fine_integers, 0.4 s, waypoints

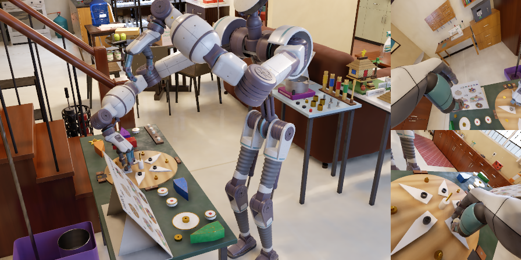R 671 -253 847, 0 -2 -100, -24 97 -2, 10, tips 21 43 153, 30 72 154, 5 75 154. L 694 6 1371, -1 0 -100, -100 0 1, 50, tips 22 -23 153, 30 -93 155, 6 -93 154. Camera 1436 1262 1819, -56 -70 -43, -77 64 -3
67101,-25292,84724,3714,-31136,280,960,2087,4334,15262,2975,7208,15438,535,7461,15377,69352,613,137069,22167,-22172,-28,5009,2156,-2277,15305,2962,-9321,15472,607,-9330,15430

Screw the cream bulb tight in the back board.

66947,-25090,84709,-6963,-30705,-73,0,2342,5924,14750,2918,6089,15042,582,6933,15163,69361,641,137067,22172,-22172,-43,5068,2162,-2226,15364,2963,-9415,15475,605,-9321,15490
